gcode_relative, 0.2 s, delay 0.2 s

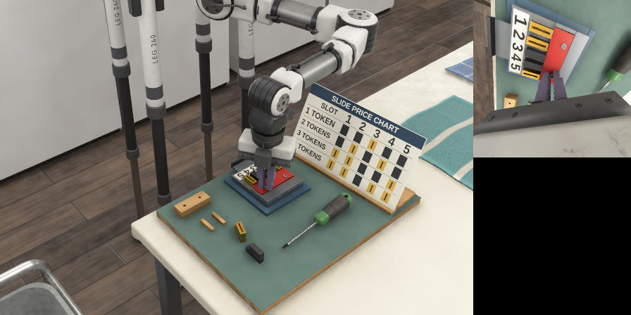R 693 -160 61, -1 1 -100, 76 65 0, 8. Camera 1483 -721 915, -66 41 -63, 52 85 0

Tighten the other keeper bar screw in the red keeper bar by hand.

G91 G1 X0.0 Y0.0 Z0.0 A0.0 B0.0 C0.0 S22.7
